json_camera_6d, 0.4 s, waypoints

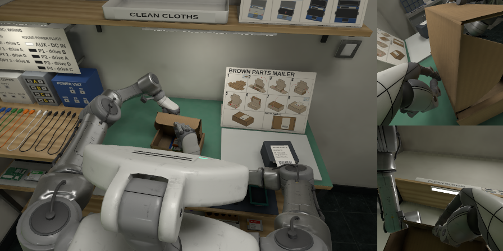R -51 7 928, -42 -54 73, 4 -81 -58, 0, tips 19 50 133, 18 63 134, 7 48 68, -11 47 60. L -91 1 1105, -7 82 57, -97 -18 14, 0, tips 27 -85 102, 31 -118 131, 5 -43 71, -10 -41 63. Base. Camera 1661, 0 -72 -70
{"right": {"position": [-0.051, 0.007, 0.928], "rotation": [-0.905, 0.215, -0.368, 0.043, -0.813, -0.581], "gripper": 0.000, "thumb": [0.019, 0.050, 0.133], "index": [0.018, 0.063, 0.134], "middle": [0.007, 0.048, 0.068], "ring": [-0.011, 0.047, 0.060]}, "left": {"position": [-0.091, 0.001, 1.105], "rotation": [-0.214, 0.547, -0.810, -0.974, -0.179, 0.137], "gripper": 0.000, "thumb": [0.027, -0.085, 0.102], "index": [0.031, -0.118, 0.131], "middle": [0.005, -0.043, 0.071], "ring": [-0.010, -0.041, 0.063]}, "base": [0.000, 0.000, 0.000]}

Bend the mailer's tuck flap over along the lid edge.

{"right": {"position": [-0.052, 0.005, 0.924], "rotation": [-0.900, 0.144, -0.411, 0.073, -0.880, -0.469], "gripper": 0.000, "thumb": [0.019, 0.049, 0.133], "index": [0.019, 0.064, 0.135], "middle": [0.007, 0.048, 0.068], "ring": [-0.011, 0.047, 0.060]}, "left": {"position": [-0.091, 0.001, 1.106], "rotation": [-0.216, 0.546, -0.810, -0.974, -0.180, 0.139], "gripper": 0.000, "thumb": [0.028, -0.086, 0.102], "index": [0.031, -0.119, 0.131], "middle": [0.005, -0.043, 0.070], "ring": [-0.010, -0.041, 0.063]}, "base": [0.000, 0.000, 0.000]}
